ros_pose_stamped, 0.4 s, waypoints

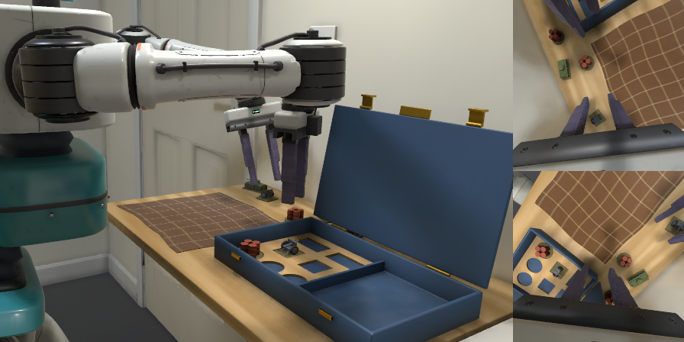R 497 -84 82, -1 -1 -100, 81 59 -1, 47. L 537 91 71, 11 -25 -96, -96 21 -17, 45. Base. Camera -64 -913 364, 48 84 -23, 87 -49 3
right_pose: {position: {x: 0.4974, y: -0.0845, z: 0.0824}, orientation: {x: -0.454, y: -0.891, z: 0.005, w: 0.002}}
right_gripper: {position: 0.0470}
left_pose: {position: {x: 0.5372, y: 0.0914, z: 0.0708}, orientation: {x: 0.614, y: -0.778, z: 0.133, w: 0.033}}
left_gripper: {position: 0.0447}
base: {forward: 0.0000, left: 0.0000, turn_left: 0.000}

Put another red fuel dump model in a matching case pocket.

right_pose: {position: {x: 0.5472, y: -0.0240, z: 0.0662}, orientation: {x: -0.552, y: -0.834, z: -0.002, w: -0.003}}
left_pose: {position: {x: 0.5753, y: 0.1896, z: 0.0709}, orientation: {x: 0.772, y: -0.623, z: 0.124, w: 0.039}}
left_gripper: {position: 0.0445}
base: {forward: 0.0001, left: -0.0001, turn_left: 0.000}
